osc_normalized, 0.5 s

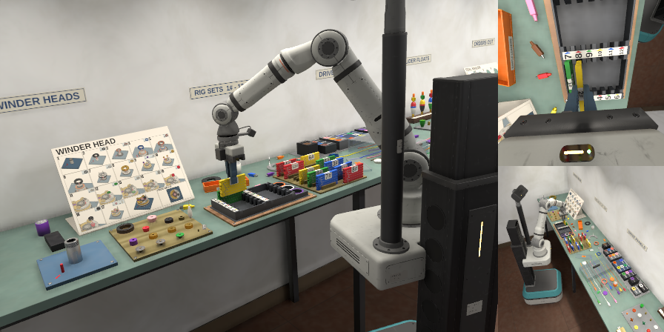R 356 455 93, 0 0 -100, -95 -30 0, 9. Base. Camera -875 728 509, 93 -25 -28, -29 -95 -8

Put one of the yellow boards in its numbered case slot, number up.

[-0.002, 0.000, -0.027, 0.000, 0.000, 0.000, 1.00, 0.000, 0.000, 0.000]
